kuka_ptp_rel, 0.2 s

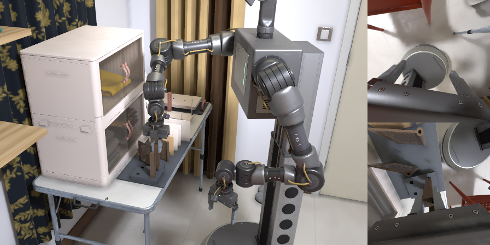R joints 85 5 -117 91 -63 -6 107, 476 -60 147, 0 0 -100, -94 35 -1, 19. L joints -29 9 -17 117 2 -87 57, 209 211 -10, 0 -1 -100, 65 -76 1, 110. Torso joints 801. Base. Camera 460 1413 1006, -6 -90 -44, -100 6 2

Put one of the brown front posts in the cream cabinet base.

R: PTP_REL {A1 3.06, A2 0.65, A3 1.67, A4 2.88, A5 -1.95, A6 1.91, A7 1.98}
R: GRIP(0.4)
L: PTP_REL {A1 0.21, A2 -0.23, A3 0.14, A4 -1.58, A5 -0.04, A6 1.27, A7 -0.19}
SET_torso({t1 7.7})
